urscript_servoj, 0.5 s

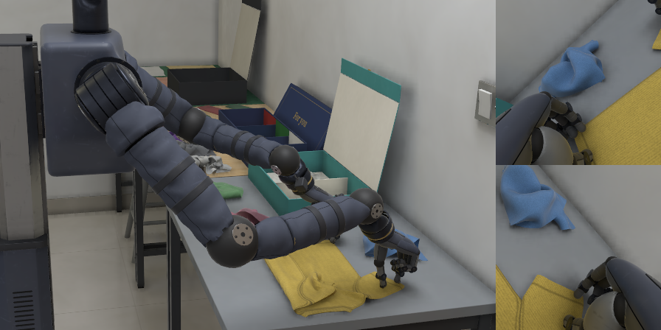R joints 36 24 -33 72 35 -57 2, 654 -207 820, 0 0 -100, 95 31 0, 14, tips 15 26 125, 15 67 125, 6 44 75, -10 40 66, -22 39 60. L joints 49 20 -72 84 21 -66 60, 592 39 819, 0 0 -100, -99 10 0, 24, tips 15 -27 125, 21 -66 125, 4 -66 125, -13 -67 121, -28 -69 110. Torso joints 742. Base. Camera -38 -1567 1556, 25 92 -31, 97 -25 2
servoj([0.6316, 0.4243, -0.5723, 1.2646, 0.6190, -1.0033, 0.0428]) # right
rq_move(218) # right
set_thumb([0.015, 0.026, 0.125]) # right
set_index([0.015, 0.067, 0.125]) # right
set_middle([0.006, 0.044, 0.075]) # right
set_ring([-0.010, 0.040, 0.066]) # right
set_little([-0.022, 0.039, 0.060]) # right
servoj([0.8609, 0.3482, -1.2550, 1.4581, 0.3690, -1.1559, 1.0466]) # left
rq_move(192) # left
set_thumb([0.015, -0.027, 0.125]) # left
set_index([0.021, -0.066, 0.125]) # left
set_middle([0.004, -0.066, 0.125]) # left
set_ring([-0.013, -0.067, 0.121]) # left
set_little([-0.028, -0.069, 0.110]) # left
set_torso([0.742])
set_base([0.000, 0.000, 0.0000])

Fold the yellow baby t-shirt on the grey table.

servoj([0.6288, 0.4227, -0.5730, 1.2595, 0.6178, -0.9959, 0.0407]) # right
rq_move(219) # right
set_index([0.015, 0.068, 0.126]) # right
set_middle([0.006, 0.043, 0.075]) # right
set_little([-0.021, 0.039, 0.060]) # right
servoj([0.8556, 0.3443, -1.2566, 1.4468, 0.3628, -1.1451, 1.0469]) # left
rq_move(191) # left
set_middle([0.004, -0.067, 0.126]) # left
set_base([0.000, 0.000, -0.0001])
